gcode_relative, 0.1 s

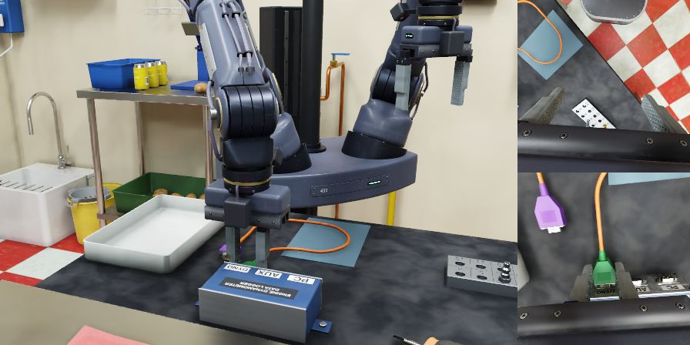R 495 -402 31, 0 0 -100, 71 71 0, 30. L 445 -44 239, 0 0 -100, 0 100 0, 110. Camera 1095 -655 370, -87 39 -29, 41 91 0

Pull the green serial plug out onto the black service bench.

T1 G91 G1 X-1.8 Y1.9 Z0.0 A0.2 B0.1 C0.0 S0.2
T2 G91 G1 X-0.1 Y0.0 Z0.0
